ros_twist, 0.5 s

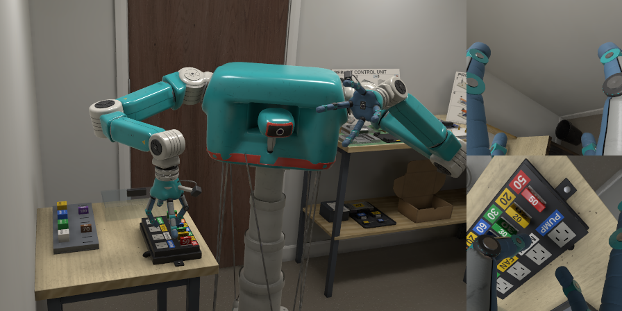R 471 -239 94, 0 0 -100, 46 -89 0, 40, tips 0 -27 123, 93 0 112, 0 26 123, -93 0 111. L 461 188 420, 82 -57 -11, -57 -82 -5, 126, tips 0 73 123, 73 0 123, 0 -73 123, -73 0 123. Base. Camera 1643 71 705, -94 -11 -33, -14 99 5

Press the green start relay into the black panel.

right_twist: {linear: {x: -0.023, y: -0.227, z: 0.001}, angular: {x: 0.00, y: 0.00, z: 0.00}}
right_gripper: {position: 0.039}
right_thumb: {thumb_x: 0.000, thumb_y: 0.000, thumb_z: 0.000}
right_index: {index_x: 0.000, index_y: 0.000, index_z: 0.000}
right_middle: {middle_x: 0.000, middle_y: 0.000, middle_z: 0.000}
right_ring: {ring_x: 0.000, ring_y: 0.000, ring_z: 0.000}
left_twist: {linear: {x: 0.000, y: 0.000, z: 0.000}, angular: {x: 0.00, y: 0.00, z: 0.00}}
left_gripper: {position: 0.126}
left_thumb: {thumb_x: 0.000, thumb_y: 0.000, thumb_z: 0.000}
left_index: {index_x: 0.000, index_y: 0.000, index_z: 0.000}
left_middle: {middle_x: 0.000, middle_y: 0.000, middle_z: 0.000}
left_ring: {ring_x: 0.000, ring_y: 0.000, ring_z: 0.000}
cmd_vel: {linear: {x: 0.000, y: 0.000}, angular: {z: 0.000}}
